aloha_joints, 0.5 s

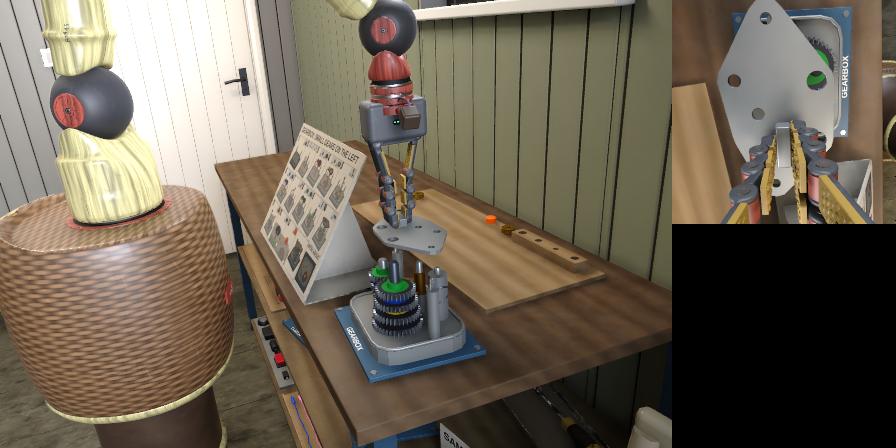R joints 14 6 36 98 2 41 -117, 524 -119 199, 0 2 -100, -98 -21 -1, 12. Torso joints 252. Base. Camera 428 -911 494, -1 93 -36, 99 -3 -10
[0.247, 0.104, 0.626, 1.702, 0.027, 0.707, -2.049, 0.09, 0.252, 0.000, 0.000, 0.000]

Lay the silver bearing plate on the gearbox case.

[0.266, 0.123, 0.644, 1.703, 0.015, 0.670, -2.068, 0.00, 0.252, 0.000, 0.000, 0.000]
